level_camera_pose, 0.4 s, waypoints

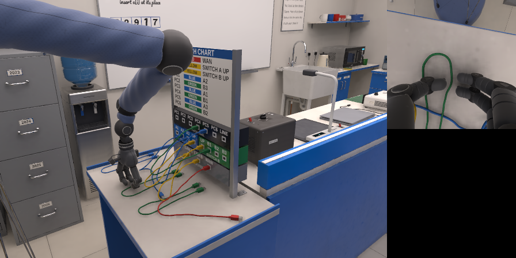R -287 651 1096, 1 100 0, -65 1 76, 18, tips 0 -21 158, 15 20 160, -15 20 160. Base. Camera 1464, -1 34 94, 100 2 0
R428663524501600500435501576018t500500500i500500500m500500500 B500500500

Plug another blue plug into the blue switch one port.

R428665524501600500435501576019t500499500i500501501
